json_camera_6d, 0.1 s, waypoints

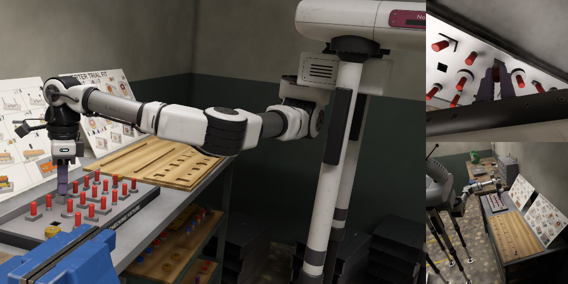R -348 105 959, -10 97 24, -38 -26 89, 11. Camera 1294, 9 -96 -25
{"arm": {"position": [-0.348, 0.105, 0.959], "rotation": [-0.919, 0.008, -0.393, -0.382, -0.260, 0.887], "gripper": 0.011}}

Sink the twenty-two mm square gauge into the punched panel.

{"arm": {"position": [-0.349, 0.115, 0.961], "rotation": [-0.919, 0.008, -0.394, -0.382, -0.260, 0.887], "gripper": 0.000}}
